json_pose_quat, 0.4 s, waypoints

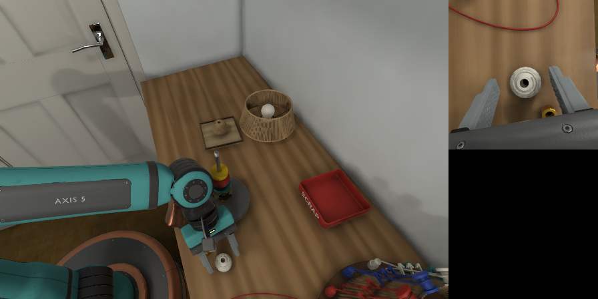R 489 -13 848, 19 -43 -89, -92 -39 0, 62. Camera 518 -183 1441, 2 65 -76, 99 -12 -7
{"arm": {"position": [0.489, -0.013, 0.848], "rotation": [0.130, 0.810, -0.535, 0.201], "gripper": 0.062}}

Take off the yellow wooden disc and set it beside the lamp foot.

{"arm": {"position": [0.524, 0.063, 1.002], "rotation": [0.129, 0.810, -0.535, 0.201]}}
